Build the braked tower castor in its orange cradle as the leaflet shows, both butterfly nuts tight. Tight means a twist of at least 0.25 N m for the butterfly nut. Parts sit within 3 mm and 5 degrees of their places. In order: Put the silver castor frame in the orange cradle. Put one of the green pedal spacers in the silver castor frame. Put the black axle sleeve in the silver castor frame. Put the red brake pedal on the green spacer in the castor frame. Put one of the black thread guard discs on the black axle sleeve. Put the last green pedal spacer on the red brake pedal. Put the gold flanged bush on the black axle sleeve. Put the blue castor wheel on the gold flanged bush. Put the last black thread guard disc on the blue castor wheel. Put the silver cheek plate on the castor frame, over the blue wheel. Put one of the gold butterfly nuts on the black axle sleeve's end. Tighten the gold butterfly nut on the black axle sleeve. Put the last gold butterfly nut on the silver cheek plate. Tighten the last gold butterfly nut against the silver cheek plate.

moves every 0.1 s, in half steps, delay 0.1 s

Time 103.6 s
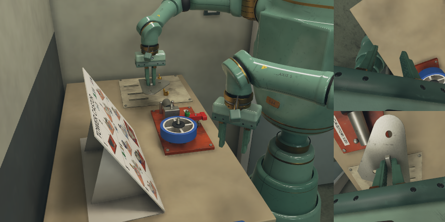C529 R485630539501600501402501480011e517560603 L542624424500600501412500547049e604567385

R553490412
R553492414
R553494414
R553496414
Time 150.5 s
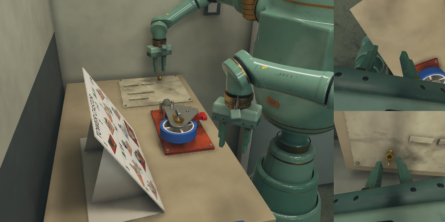C529 R491647620500600500413500450031e552556632 L543624424500600501412499547049e604567385

R500538500
R502538500
R502530500
R502520500
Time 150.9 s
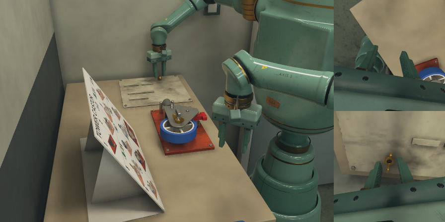C529 R491655620500600500413501450034e549558630 L542624424500600501412500547049e604567385

R500510500
hold
hold
hold
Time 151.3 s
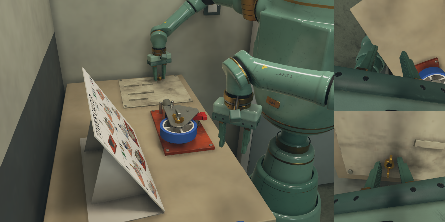C529 R491658620500600500413500450034e547558629 L543624424500600501412500547049e604567385

R500498500500500500466
hold
hold
hold
R502488500
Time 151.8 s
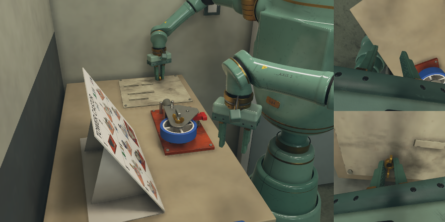C529 R491657620500600500413501450018e547558629 L543624424500600501412500547049e604567385

R502470498500498500500e519498509
R502450490500494500500e528494515
R504434476500488500500e532492513
R508428455500484500500
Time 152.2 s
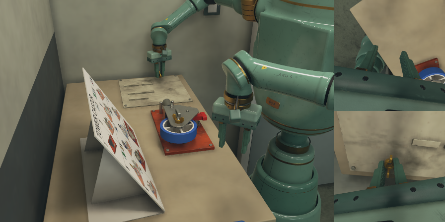C529 R491652619500600501414500448018e550558631 L543624424500600501412500547049e604567385

R510436431500482500500
R511446413500482498500
R512460405500482498500
R513470401500480500500
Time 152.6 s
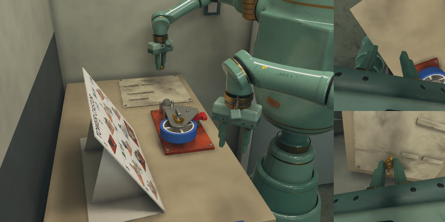C529 R493637603500600501422500437018e553556632 L543624424500600501412500547049e604567385

R513476399498480500500
R513480397498482498500
R513484397498482498500
R511486396500480500500
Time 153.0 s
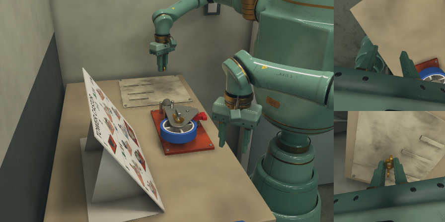C529 R495633584500600501431500428018e547556629 L543624424500600501412500547049e604567385

R513488397500480500500
R513492395498480500500
R513494397498482500500
R511494396498482500500e435512442
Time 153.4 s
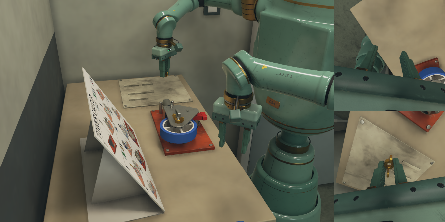C529 R498631562500600501442501418018e535560622 L543624424500600501412500547049e604567385

R511496396500482500500e434506436
R513496397500480500500
R513498397500480500500
R511500396498482502500
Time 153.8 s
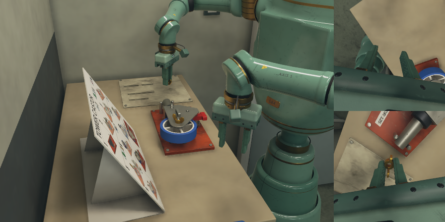C529 R501630540501600501454501411018e521562608 L543624424500600501412500547049e604567385

R513502399498482502500
R513502407498482500500
R511504421498486500500
R508508442498490500500
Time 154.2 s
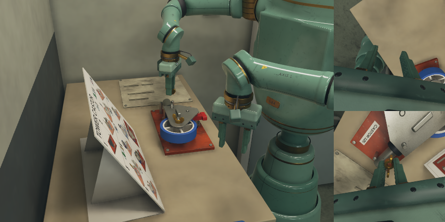C529 R503631519500600501466501406018e510564589 L543624424500600501412500547049e604567385

R504514466498494500500
R503514484
R501510496500498502500
hold
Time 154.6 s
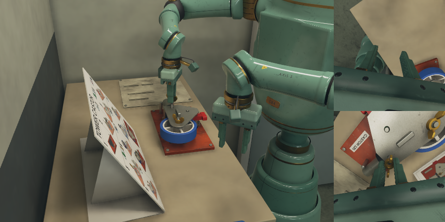C529 R504633510501600500471500404018e508567581 L542624424500600501412500547049e604567385

R502500500
hold
hold
hold
R500502502500500498500
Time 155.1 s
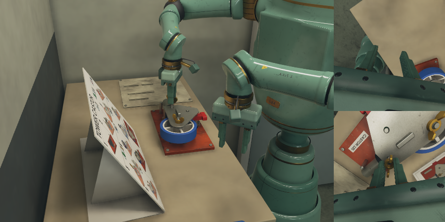C529 R504634510500600500472500404018e508567581 L543624424500600501412500547049e604567385

R500504502500498498500
R500506502500490500500
R500508502500482500500
R500510500500478500500
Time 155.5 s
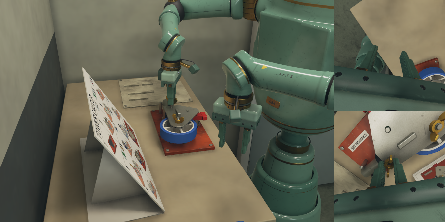C529 R504635510501600500477500403018e508567581 L542624424500600501412500547049e604567385

R500510500500478500500
hold
R502500500500496500500
hold
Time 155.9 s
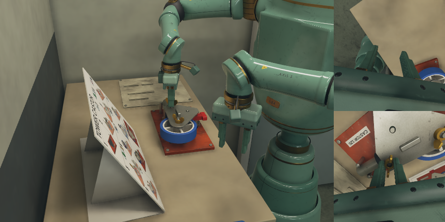C529 R504637510501600500488500401018e508567581 L542624424500600501412500547049e604567385

hold
R500506500
R500510500500506500500
R500508500500544500500
R500504500500584502500
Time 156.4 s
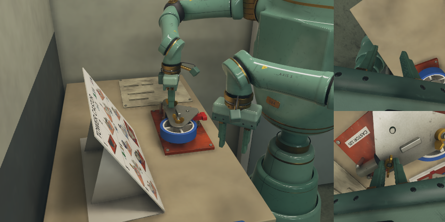C529 R504638510501600500487500401018e508568581 L543624424500600501412500547049e604567385

R500504500500604500500
R500504500500610500500
R500504500500608500500
R500504500500608500500
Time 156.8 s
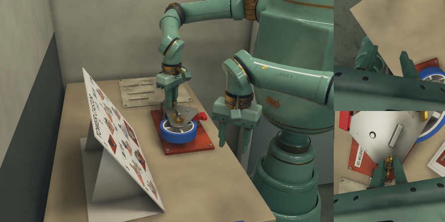C529 R504638510501600500427501432018e509572581 L543624424500600501412499547049e604567385

R500504500500610500500
R500504500500610500500
R500504500500610500500
R500504500500610500500
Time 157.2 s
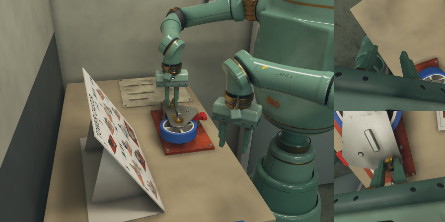C529 R504638510501600500400501504018e510576582 L543624424500600501412499547049e604567385

R500504500500610500500
R500504500500610500500
R500504500500610498500
R500504500500610498500
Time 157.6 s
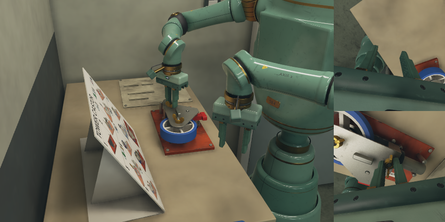C529 R504638510501600500433501574018e511581582 L543624424500600501412499547049e604567385

R500504500500608500500
R500504500500610500500e506518499
R500504500500610498500e502506500
R500504502500610498500e500500500
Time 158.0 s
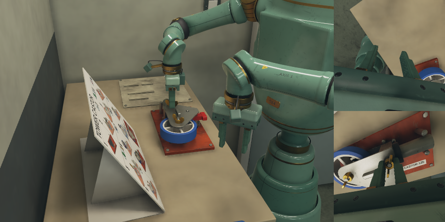C529 R504638510501600500506500600018e513586582 L543624424500600501412499547049e604567385

R500504502500610498500e500500498
R500504502502608498500e500502500
R500504502502608498500e502504498
R500504502500610498500e502504500
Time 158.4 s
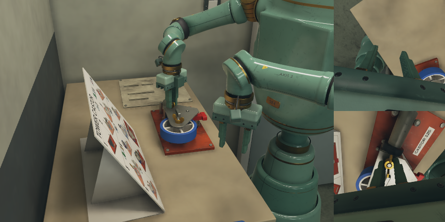C529 R504638510501600499576500565018e513586582 L543624424500600501412499547049e604567385

R500504502500610500500e500502500
R502504502502610500500
R502504502500610498500
R502504502500602498500
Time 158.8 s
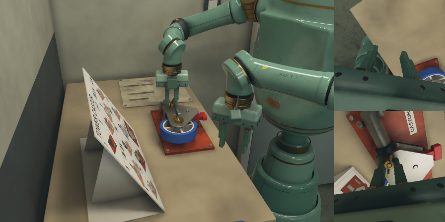C529 R504638510500600500598500482018e514588582 L543624424500600501412500547049e604567385

R502504502500566498500
R502502500500526498500
hold
hold
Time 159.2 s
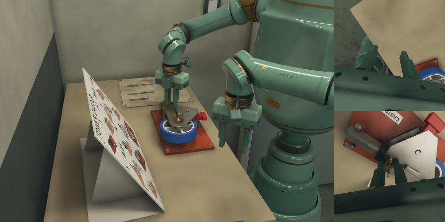C529 R504638510500600500584500446018e515590581 L543624424500600501412499547049e604567385

R502504502500500500515
R502504502500500500513
hold
hold
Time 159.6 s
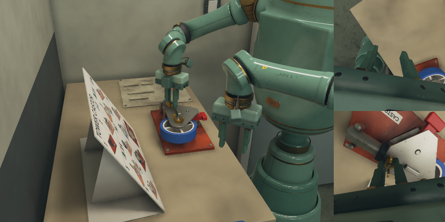C529 R504638510500600499584500446018e515590581 L543624424500600501412499547049e604567385

hold
hold
R502494500500498500500
R502470500500486498500
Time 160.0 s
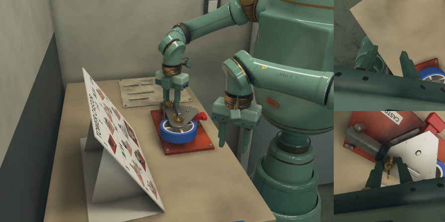C529 R504639510500600500584499446031e515591581 L543624424500600501412500547049e604567385

R500448500500466498500
R500460500500432500500
R500484500500404502500
R500498502500390500500
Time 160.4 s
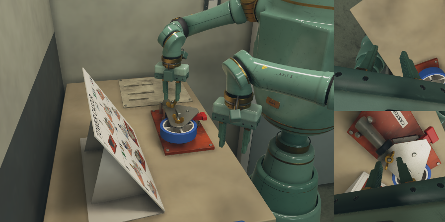C529 R504632510501600500598499479031e513585581 L543624424500600501412499547049e604567385

R500498500500388500500
R502498500500386500500
R502498500500388500500
R502500500500388500500
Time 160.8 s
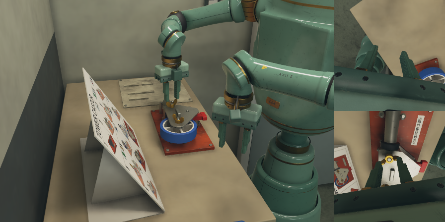C529 R504631510501600500582499558031e510579582 L543624424500600501412500547049e604567385

R500500500498386500500
R500498500498386500500
R500498502500388502500
R500498500500388502500
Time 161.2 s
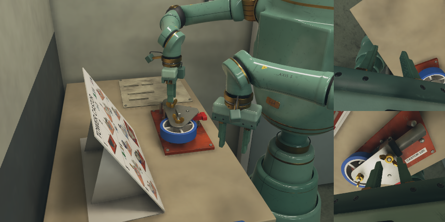C529 R504631510501600500511500599031e509573582 L542624424500600501412500547049e604567385

R502500500500390500500
R502500500500388500500
R500498500498386500500
R500498500498386500500
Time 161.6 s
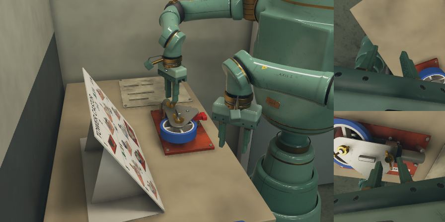C529 R504632510501600500435500576031e508569582 L542624424500600501412500547049e604567385

R500500502500388500500
R502500502500388500500
R502498500500386500500
R500498500500388500500
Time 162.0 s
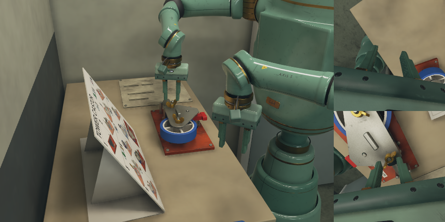C529 R504632510501600500400501492031e507563581 L543624424500600501412500547049e604567385

R500498500500388500500
R500500500500388500500
R500498500500388500500
R502498500500388500500
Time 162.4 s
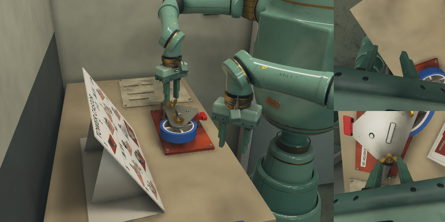C529 R504631510501600500438501421031e507559580 L543624424500600501412500547049e604567385

R502498500500388500500
R502500500500388500500
R500500500500388500500
R500500502500386500500
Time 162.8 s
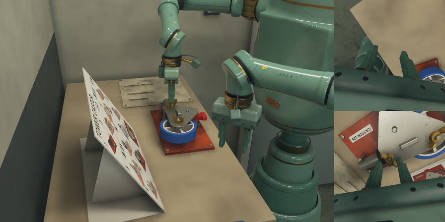C529 R504632510501600500506500400031e507556579 L543624424500600501412500547049e604567385

R500500502500392500500
R500514500500418500500
R500530500500446500500
R502534500500460500500
